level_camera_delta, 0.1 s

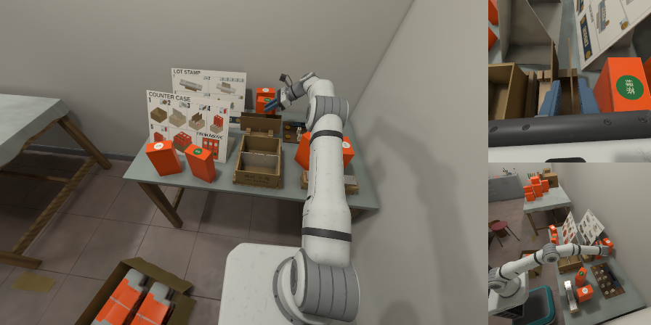R 114 565 800, -76 65 11, 13 -2 99, 24. Base. Camera 750, 0 78 62, 100 0 0

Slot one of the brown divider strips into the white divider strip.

R500502500500500500500 B500500500
